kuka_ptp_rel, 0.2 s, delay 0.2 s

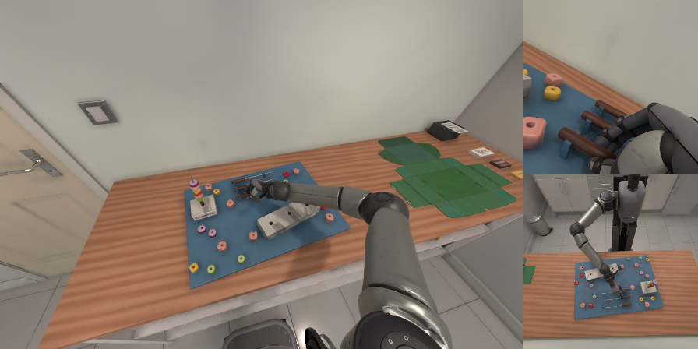R joints 81 46 71 88 41 11 -97, 599 -66 36, 12 52 -85, 97 12 21, 9, tips 13 28 104, 20 49 106, 5 49 105, -8 34 53. Torso joints 822. Base. Camera 130 -20 636, 68 -16 -72, -23 -97 0

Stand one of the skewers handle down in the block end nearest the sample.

PTP_REL {A1 4.94, A2 -0.95, A3 -0.94, A4 3.26, A5 4.23, A6 9.85, A7 -3.48}
GRIP(0.0)
SET_torso({t1 2.1})
